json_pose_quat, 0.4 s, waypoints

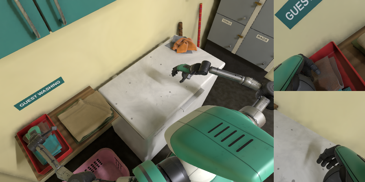R 495 -302 1001, 11 14 -98, 99 12 12, 49, tips 15 15 124, 21 79 125, 4 79 125, -13 80 122, -28 82 110. L 657 596 893, 20 5 -98, -95 -23 -20, 27, tips 15 -18 124, 15 -76 125, 6 -44 75, -10 -40 66, -22 -40 59. Base. Camera 5 263 1906, 50 -26 -83, -52 -85 -4
{"right": {"position": [0.495, -0.302, 1.001], "rotation": [0.007, -0.658, -0.748, -0.089], "gripper": 0.049, "thumb": [0.015, 0.015, 0.124], "index": [0.021, 0.079, 0.125], "middle": [0.004, 0.079, 0.125], "ring": [-0.013, 0.080, 0.122], "little": [-0.028, 0.082, 0.110]}, "left": {"position": [0.657, 0.596, 0.893], "rotation": [0.082, -0.782, 0.614, -0.062], "gripper": 0.027, "thumb": [0.015, -0.018, 0.124], "index": [0.015, -0.076, 0.125], "middle": [0.006, -0.044, 0.075], "ring": [-0.010, -0.040, 0.066], "little": [-0.022, -0.040, 0.059]}, "base": [0.000, 0.000, 0.000]}

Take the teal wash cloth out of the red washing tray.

{"right": {"little": [-0.028, 0.081, 0.109]}, "left": {"position": [0.658, 0.597, 0.886], "rotation": [0.082, -0.783, 0.614, -0.063], "gripper": 0.000, "thumb": [0.017, -0.044, 0.118], "index": [0.018, -0.050, 0.119], "middle": [0.006, -0.044, 0.072], "ring": [-0.010, -0.040, 0.063], "little": [-0.021, -0.040, 0.057]}}
